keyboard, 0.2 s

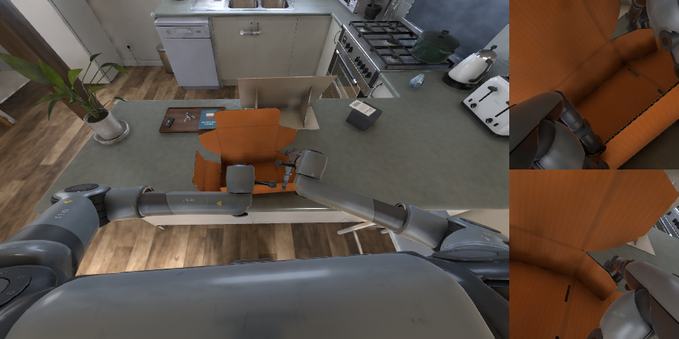R 132 594 373, -19 98 -4, 21 8 97, 96, tips 22 -38 106, 32 129 107, 6 131 108, -21 131 104. L -22 590 307, 0 99 -11, 3 -11 -99, 3, tips 16 -27 122, 23 -46 123, 6 -47 123, -13 -50 120. Base. Head -4 57. Camera 651, 0 84 54, 100 0 0

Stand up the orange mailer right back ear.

R> thumb -3 0 1 L> z23 thumb 1 10 1 index 1 -18 -1 middle 0 -17 2 ring -2 -15 1
